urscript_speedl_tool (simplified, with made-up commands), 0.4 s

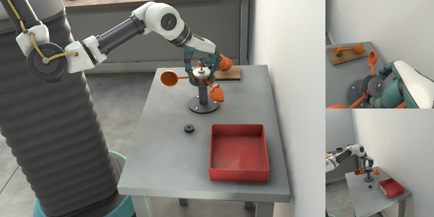R 54 507 864, 0 100 0, 94 0 35, 50, tips 15 13 124, 24 78 125, 6 77 126, -10 40 66, -22 39 59. Base. Camera 635, -8 59 80, 99 13 0

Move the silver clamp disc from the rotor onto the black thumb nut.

speedl(in_tool([0.000, 0.000, 0.000, 0.00, 0.00, 0.00]), a=5)
rq_move(169)
set_thumb([0.003, 0.023, -0.003])
set_index([-0.002, -0.013, -0.002])
set_middle([0.000, -0.014, -0.005])
set_ring([0.000, 0.000, -0.013])
set_little([0.004, 0.000, -0.011])
set_base([0.000, 0.000, 0.000])
